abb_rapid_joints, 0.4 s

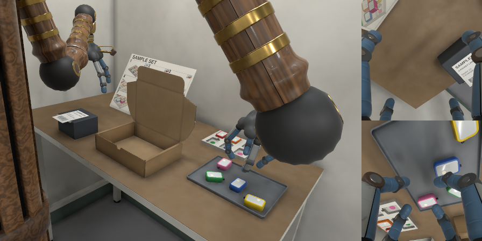R joints 83 39 -104 102 46 -82 -90, 557 -305 875, 6 19 -98, -42 90 14, 71, tips 0 -45 179, 46 0 178, 0 45 179, -45 0 179. L joints -51 17 89 116 -19 -115 43, 476 438 968, 0 0 -100, 0 -100 0, 195, tips 0 110 179, 110 0 179, 0 -110 179, -110 0 179. Torso joints 560. Base. Camera -220 -588 1319, 75 54 -38, 61 -78 9
T_ROB_R: MoveAbsJ [83.2,39.3,-104.4,101.7,46.0,-82.3,-90.0], vmax, fine, tool0;
T_ROB_R: g_MoveTo 71.1;
T_ROB_R: Set_thumb [0.0,-45.4,178.6];
T_ROB_R: Set_index [45.6,0.5,178.5];
T_ROB_R: Set_middle [0.0,45.3,178.5];
T_ROB_R: Set_ring [-45.5,0.1,178.8];
T_ROB_L: MoveAbsJ [-50.8,17.0,89.1,116.3,-18.8,-115.3,43.4], vmax, fine, tool0;
T_ROB_L: g_MoveTo 195.4;
T_ROB_L: Set_thumb [0.0,109.8,178.8];
T_ROB_L: Set_index [109.7,0.0,178.8];
T_ROB_L: Set_middle [0.0,-109.8,178.8];
T_ROB_L: Set_ring [-109.8,0.0,178.8];
Set_torso [560.2];
Set_base [0.0,0.0,0.0];

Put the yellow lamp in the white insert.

T_ROB_R: MoveAbsJ [93.8,47.7,-114.2,106.0,56.0,-79.1,-114.6], vmax, fine, tool0;
T_ROB_R: g_MoveTo 70.6;
T_ROB_R: Set_thumb [0.0,-46.1,178.6];
T_ROB_R: Set_index [45.3,0.4,178.4];
T_ROB_R: Set_middle [0.0,45.4,178.5];
T_ROB_R: Set_ring [-45.1,0.1,178.2];
T_ROB_L: MoveAbsJ [-50.8,17.0,89.1,116.2,-18.9,-115.2,43.5], vmax, fine, tool0;
Set_base [-0.2,-0.1,0.0];
